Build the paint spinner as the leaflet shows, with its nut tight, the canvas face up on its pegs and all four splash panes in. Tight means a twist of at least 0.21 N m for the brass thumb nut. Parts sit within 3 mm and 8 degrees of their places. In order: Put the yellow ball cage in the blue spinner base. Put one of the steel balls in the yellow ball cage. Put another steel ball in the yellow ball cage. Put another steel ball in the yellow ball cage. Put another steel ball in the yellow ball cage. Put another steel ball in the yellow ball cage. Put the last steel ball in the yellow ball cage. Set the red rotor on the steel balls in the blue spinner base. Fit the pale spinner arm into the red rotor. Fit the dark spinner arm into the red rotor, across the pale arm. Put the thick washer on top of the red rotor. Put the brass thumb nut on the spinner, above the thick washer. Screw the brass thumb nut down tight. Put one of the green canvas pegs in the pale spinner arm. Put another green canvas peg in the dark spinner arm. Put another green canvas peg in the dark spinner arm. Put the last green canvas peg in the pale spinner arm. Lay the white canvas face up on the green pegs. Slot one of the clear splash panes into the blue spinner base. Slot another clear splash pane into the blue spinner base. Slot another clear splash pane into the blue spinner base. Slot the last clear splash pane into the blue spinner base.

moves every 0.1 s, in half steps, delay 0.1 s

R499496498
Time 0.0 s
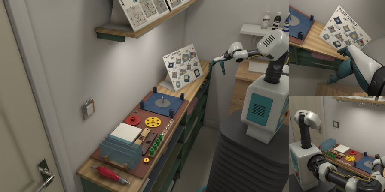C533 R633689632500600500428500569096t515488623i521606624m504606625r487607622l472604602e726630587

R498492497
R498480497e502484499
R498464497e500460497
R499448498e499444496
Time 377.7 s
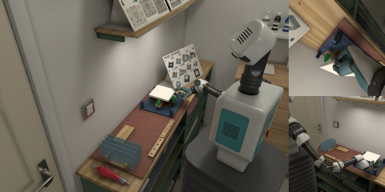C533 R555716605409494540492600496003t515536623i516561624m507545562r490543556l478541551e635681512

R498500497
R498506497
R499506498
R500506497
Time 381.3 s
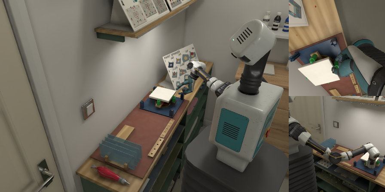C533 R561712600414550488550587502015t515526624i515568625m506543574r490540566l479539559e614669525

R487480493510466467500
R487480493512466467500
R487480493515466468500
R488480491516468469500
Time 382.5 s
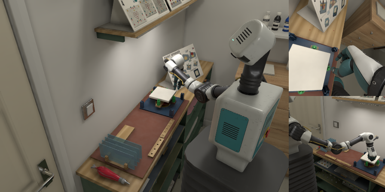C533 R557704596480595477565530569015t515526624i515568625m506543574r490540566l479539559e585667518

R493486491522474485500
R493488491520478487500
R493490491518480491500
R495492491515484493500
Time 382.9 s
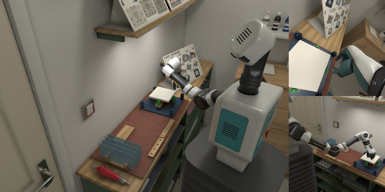C533 R555702595495599490553511584015t515526624i515568625m506543574r490540566l479539559e585674512

R497492492511488494500
R498492494509490495500
R499494496506494498500
hold
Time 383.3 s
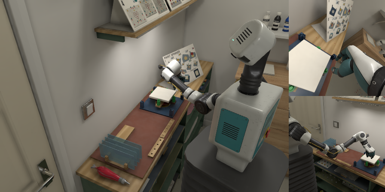C533 R555701595500600499544501590015t515526624i515568625m506543574r490540566l479539559e586678509

hold
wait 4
R502496499
hold
hold
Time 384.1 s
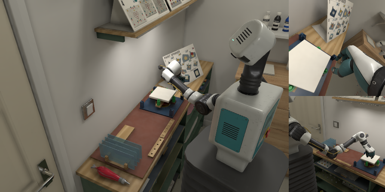C533 R555701595500600500544500590015t515526624i515568625m506543574r490540566l479539559e586678509

R502496496
hold
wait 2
Rt504502500i500504500m500500502
Rt528513498i499523500m500500514r500499504l500500501
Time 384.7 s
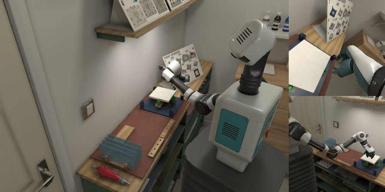C533 R555701595500600500544500590015t515526624i515568625m506543574r490540566l479539559e586679509

Rt547533485i503550491m498529545r498509534l499500516
Rt545550469i505559479m497581544r494550554l493522540
Rt518557458i510545476m499600512r493594531l483565535
Rt493546465i509523482m501572484r495592493l482579506
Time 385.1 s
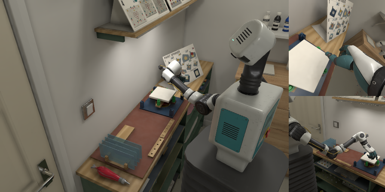C533 R555701595500600500544500590031t569567603i518626612m503599627r486569617l476550593e586679509

Rt487525480i506510490l487552488
Rt492508494i503503497m500506496l497514492
Rt497497506i502494507m500475515r500494505l499501500
Rt493488514i503485514m500420512r502451522l503477512
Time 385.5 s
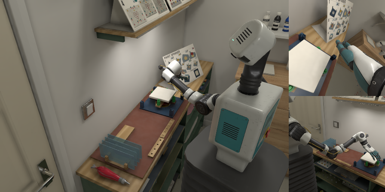C533 R555701595500600500544500590027t558601576i527641599m504646609r483643599l459615592e586679509

Rt485483516i502473519m501399471r506406501l513437504
Rt477482511i501480513m501429443r507411452l518426471
Rt483491504i500488506m501476452r504451443l511452451
Rt491494501i500493503l507488462
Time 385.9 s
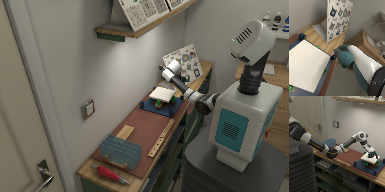C533 R555701595500600500544500590000t537583594i529615619m505539578r490538581l474540581e586679509

Rt499498500m500500493
Rt500497501m500501495r500501494l501501496
R495498491500494500500
R490502477500486500500t500498500r500501497
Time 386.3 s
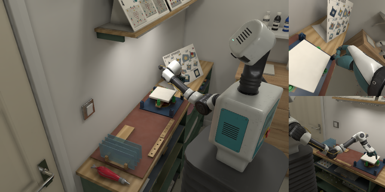C533 R555701595500600500543500590000t533579594i529610621m505540565r490537561l478538555e586679509

R481508459500476500500t499499500
R472514445500466500500
R466518435500456500500
R464518429502452499500
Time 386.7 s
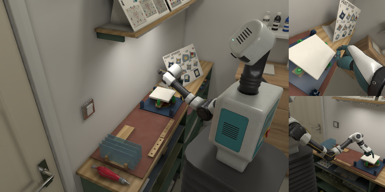C533 R550704586500600500524500597000t532578594i529610621m505540564r490538559l478538554e588684503

R464518429500452500500
R465518433500454500500
R471516441500460500500
R473514447498464501500
